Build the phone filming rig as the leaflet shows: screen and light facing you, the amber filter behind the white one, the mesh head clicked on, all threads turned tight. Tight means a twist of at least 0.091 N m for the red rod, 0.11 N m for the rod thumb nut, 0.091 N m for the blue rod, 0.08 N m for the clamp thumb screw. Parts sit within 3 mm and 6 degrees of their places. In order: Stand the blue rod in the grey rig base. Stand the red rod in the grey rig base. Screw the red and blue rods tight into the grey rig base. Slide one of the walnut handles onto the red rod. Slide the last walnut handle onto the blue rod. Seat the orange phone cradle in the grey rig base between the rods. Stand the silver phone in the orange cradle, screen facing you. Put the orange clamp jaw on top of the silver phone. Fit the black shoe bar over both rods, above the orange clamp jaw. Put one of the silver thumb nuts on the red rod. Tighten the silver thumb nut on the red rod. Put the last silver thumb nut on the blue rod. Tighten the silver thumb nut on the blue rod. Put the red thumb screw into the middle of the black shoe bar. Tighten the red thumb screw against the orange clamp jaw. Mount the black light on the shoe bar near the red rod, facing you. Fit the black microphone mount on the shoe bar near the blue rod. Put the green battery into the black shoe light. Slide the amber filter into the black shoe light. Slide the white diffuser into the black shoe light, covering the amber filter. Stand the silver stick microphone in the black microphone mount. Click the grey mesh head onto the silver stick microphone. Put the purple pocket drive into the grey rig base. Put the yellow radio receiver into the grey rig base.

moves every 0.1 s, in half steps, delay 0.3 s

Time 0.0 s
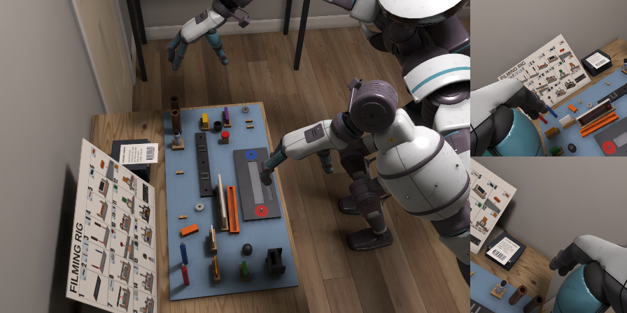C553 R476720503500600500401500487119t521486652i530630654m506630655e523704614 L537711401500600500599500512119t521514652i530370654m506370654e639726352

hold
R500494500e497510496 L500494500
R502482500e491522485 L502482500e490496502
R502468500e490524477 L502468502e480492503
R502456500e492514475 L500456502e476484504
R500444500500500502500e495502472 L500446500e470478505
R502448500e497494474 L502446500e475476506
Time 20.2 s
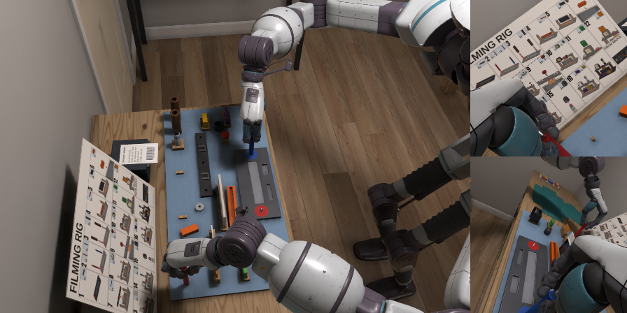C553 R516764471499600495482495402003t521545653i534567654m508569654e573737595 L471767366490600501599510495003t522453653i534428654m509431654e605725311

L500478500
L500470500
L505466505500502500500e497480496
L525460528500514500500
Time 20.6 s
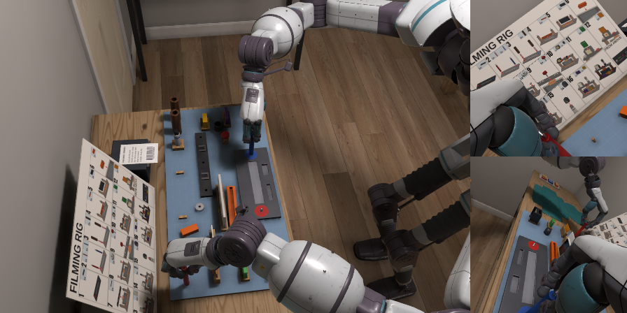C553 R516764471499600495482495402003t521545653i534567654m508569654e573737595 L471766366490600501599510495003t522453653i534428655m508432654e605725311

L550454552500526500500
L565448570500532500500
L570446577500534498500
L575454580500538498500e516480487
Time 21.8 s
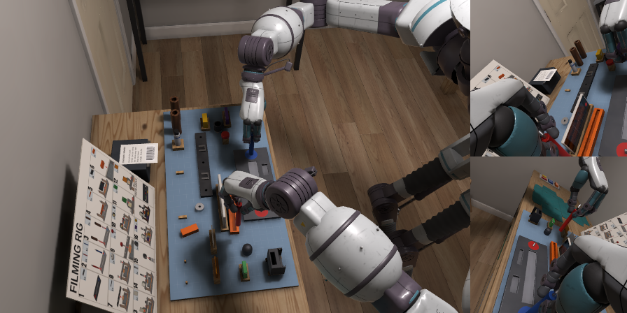C553 R516764471499600495482494402003t521545653i534567654m508569654e573737595 L507750403492600505578510439003t522453653i533429655m508432654e612719305

L538538540502518498500
L518524519502510498500
L505510507
L500500500502500500500
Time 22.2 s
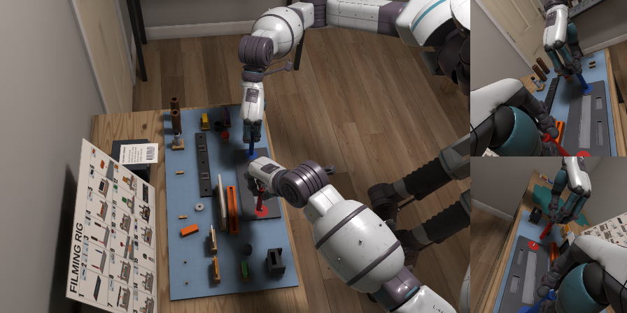C553 R516764471499600495482494402003t521545653i534567654m508569654e573737595 L521757417493600507562509422003t522453653i534428655m508432654e612722306

L500500500
hold
hold
L498504500504500499500
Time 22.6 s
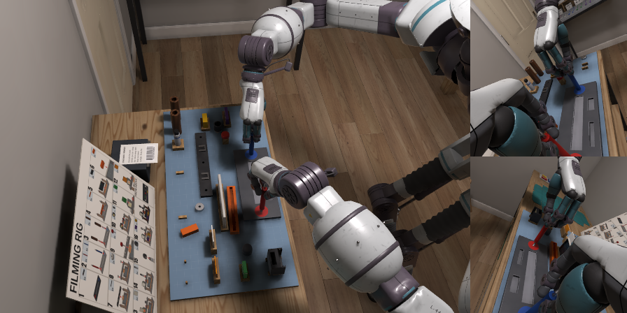C553 R516764471499600495482495402003t521545653i534567654m508569654e573737595 L522759419494600508560510420003t522453653i534428655m508432654e612724306

L498508498506500501500
L499512496
L502512498
L500512502
L500510502
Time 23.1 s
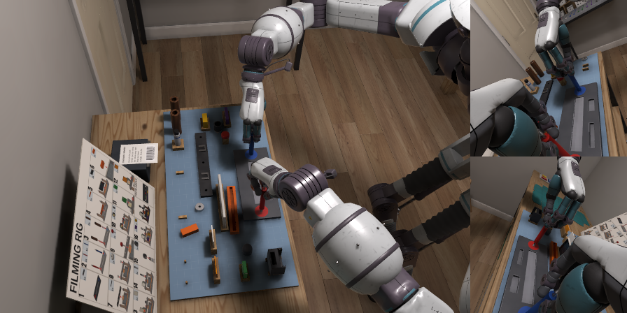C553 R516764471499600495482494402003t521545653i534567654m508569654e573737595 L522760419494599510560512421003t522453653i534428655m508432654e613725306

L500510500
L500508500
L500500500i499509497
R500500500
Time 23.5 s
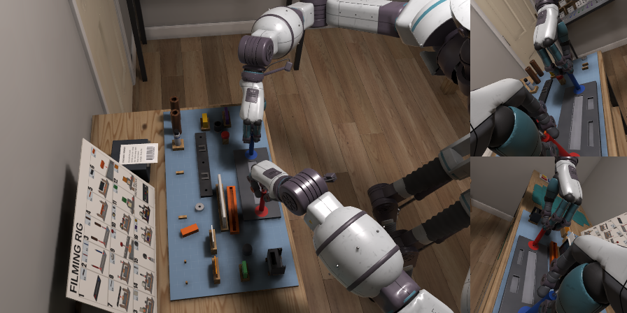C553 R516764471499600495482495402003t521545653i534567654m508569654e573737595 L522763419494599511560512421003t522453653i534428655m508432654e614726306

hold
hold
hold
hold
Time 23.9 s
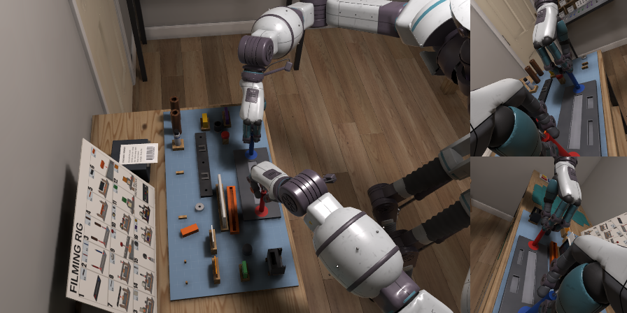C553 R516764471499600495482495402003t521545653i534567654m508569654e573737595 L522763419493599511560512421002t522453653i534429655m508431654e614726306

R500500500500506500500 L500500500500506500500
R502500502498532500500 L498500500498530498500
R502500502496558503500 L498500500494558499500
R502502502494574503500 L496500501494572499500
R504502501496580503500e516530501 L496500503496580499500e437524546
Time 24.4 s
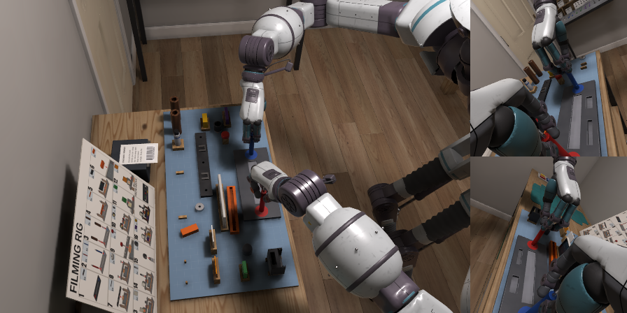C553 R516764471499600495478495403003t521545653i534567654m508569654e573737595 L522763419494599511557512419002t522453653i534429655m508431654e614726306

R504502499498584502500 L496500501498584498500
R504502497500590502500i498494498m500493497 L496500501500588498500
R501502496502598502500 L496500501498598498500
R501500496502596502500t502510497m500494497 L496500503498596498500e408496577
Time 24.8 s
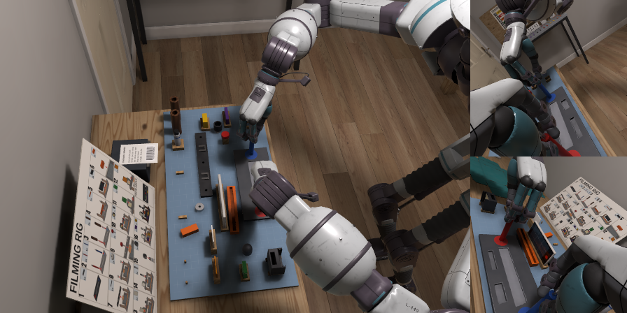C553 R516764471495600494431492428002t520545652i534567654m508569654e577740598 L521763419498600509507509401002t522453653i534430655m508432654e605729312

R502500498502570502500 L496500503497568496500t501489497i498505498m500505498
R502500498502540502500 L500500502495540497500
R502500498502526502500 L502500502496526499500
R502500500502524502500 L500500502498522500500
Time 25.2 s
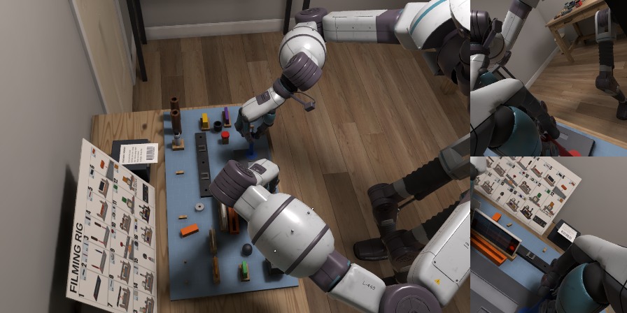C553 R516764471492600497401492486002t521545653i534567654m509569654e570749585 L521763419504600509444510417002t522453653i534430654m508432654e588731326

R502500498502524500500 L500500502498522500500
R502500498502522500500 L500500500498524498500
R502500500502522500500e482502469 L500500500498524498500
R500500498502524500500e477494474 L502500502498524500500m500503498
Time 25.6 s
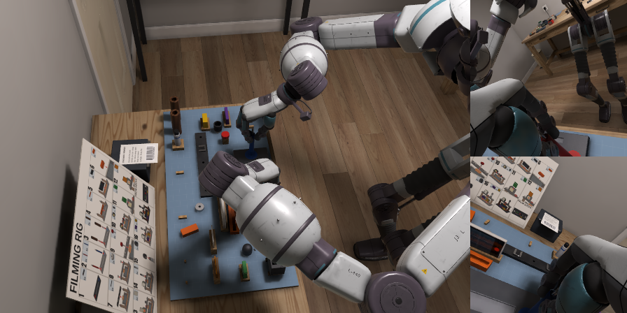C553 R516764471491600499401491506002t521545652i534567654m509569654e566753577 L520763419506600507429509430002t522453653i534429654m508433654e581731332

R501500496502524500500e463450488 L502500500498522500500
R501500496502524500500e448400505 L500500502498524500500i499506498
R500500498502524500500e445372510 L500500502500526500500t500489496
R500500498500526498500e449374501 L502500500500526500500
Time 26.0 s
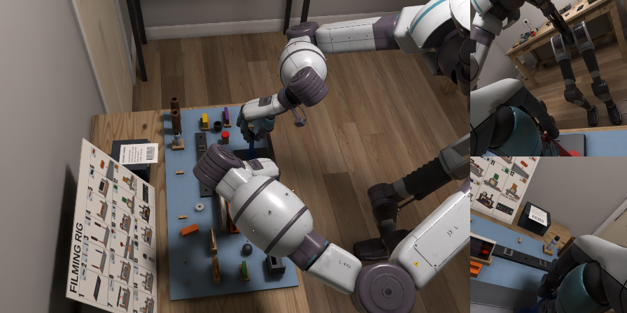C553 R516764471491600501403491523002t521546652i534567654m509569654e563754571 L520763419507600506418509443002t522453653i534429654m508433654e577730337

R500500498500526498500e456382490 L502500500498526500500
R500500498500526498500e462394480 L502500502498526500500e482480515
R500500498500526498500e467404475 L500500502498526500500e481462509
R500500498500526498500e472414470 L502500502498526500500e481452507
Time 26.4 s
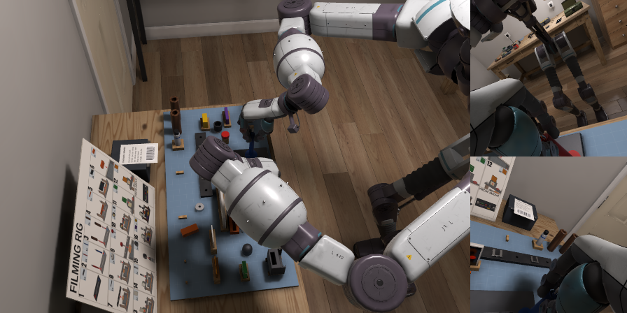C553 R516764470491600503409491540002t520546652i534567654m509569654e552731572 L520763420508600504409509459002t522453653i534429654m508432654e574729341

R500500498500526498500e476424468 L502500502500526500500e481448507
R500500498500526498500e480434465 L500500500500526500500e483446507
R500500498502518500500e486456476 L500500500500518500500
R500500498502508500500
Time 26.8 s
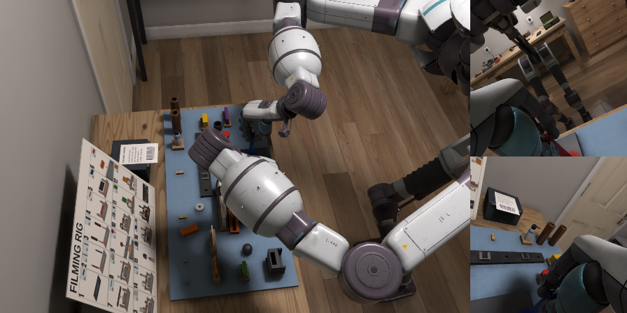C553 R516764470492600505418491557002t520546652i534567654m509569654e545711567 L520763420508600502403508478002t522454653i534430654m508433653e570723343

hold
hold
R502500500500498500500t501506499i499497499m500496499e500488502 L502500500500498500500t500493498i499503499m500502499e499486496
R502500500500496500500t500501500i500499500m500499500e500478502 L500500500t500499500i500501500m500501500e497476496
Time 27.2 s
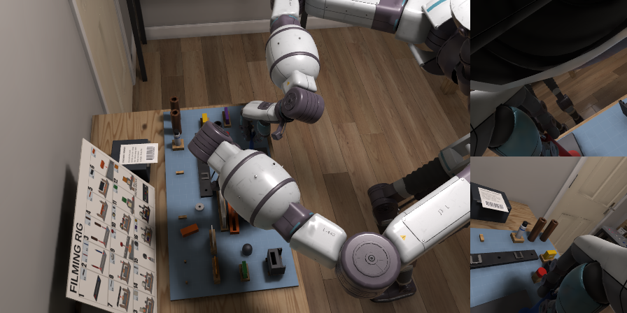C553 R516764470493600506425491565002t521546652i534567654m509569654e542701563 L520763420509600501401509488002t522453653i534429654m508432653e567716345

Rt500499500i500501500m500501500e500474502 L500500500500496500500t500501500i500499500m500499500e497478496
R500500500500490500500e504474509 L500500500500488500500e502472489
R500500502500450498500t500499499i500501499m500501499e525468552 L501500496500448500500t500501500i500499500m500498500e525464457
R501500504500408498500t500499500 L503500493500408500500i500499500e555478423
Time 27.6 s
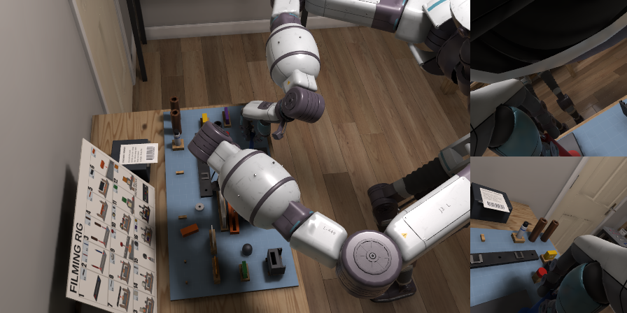C553 R516764470493600506424491564004t521545653i534568655m509570655e542699563 L520763420509600501401509487003t522454653i534429655m508432654e567713344

R503498506498392500500t500496500i500504500m500504500e576496631 L505498493500392500500t500504500i500496500m500495500
R503498506498394500500t500494500i500508500m500507500 L505498495502394502500t500505500i499494500m500493500e587520407
R501498506496400501500t500495500i499507500m500507500 L503498495504400501500i499496500m501492500
R499500504496408501500t501498500m500503500e580496598 L503502495504408501500i500499500m501496501e586510422
